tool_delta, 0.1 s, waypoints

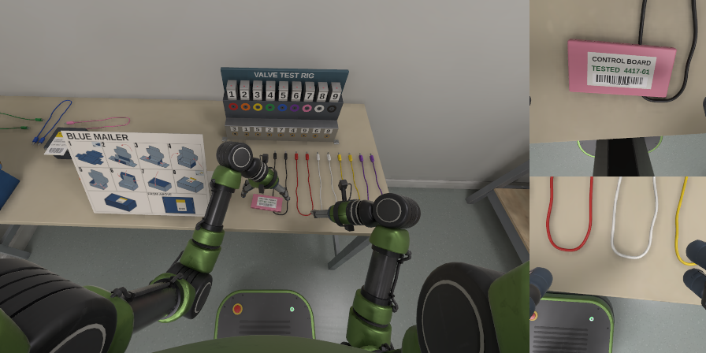R 211 665 294, 0 88 47, 99 -8 15, 99, tips 0 -59 145, 12 58 147, -12 58 147. L 1 701 364, 5 100 6, 99 -3 -16, 126, tips 0 75 145, 12 -74 147, -12 -74 146. Base. Head 0 58. Camera 1576, 0 85 53, 100 0 0

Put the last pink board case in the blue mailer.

R500500500500500500501t500500500i500500500m500500500 L497503544500500500500t500496501i500503501m500503501 B500500500 E499500
